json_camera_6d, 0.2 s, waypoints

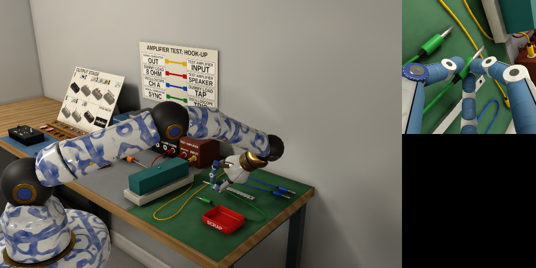R 47 157 1219, -59 47 66, 25 -67 70, 11, tips 0 -15 146, 9 5 145, -13 7 146. Base. Camera 631, -1 -94 -35
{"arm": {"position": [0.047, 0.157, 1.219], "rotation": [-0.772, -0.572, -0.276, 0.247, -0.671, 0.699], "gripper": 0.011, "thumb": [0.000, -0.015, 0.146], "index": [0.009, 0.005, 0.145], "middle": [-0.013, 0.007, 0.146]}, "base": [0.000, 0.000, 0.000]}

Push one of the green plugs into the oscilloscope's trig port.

{"arm": {"position": [0.046, 0.151, 1.218], "rotation": [-0.773, -0.577, -0.264, 0.263, -0.670, 0.694], "gripper": 0.000, "thumb": [0.000, -0.012, 0.144], "index": [0.009, 0.005, 0.145], "middle": [-0.010, 0.003, 0.144]}, "base": [0.000, 0.000, 0.000]}
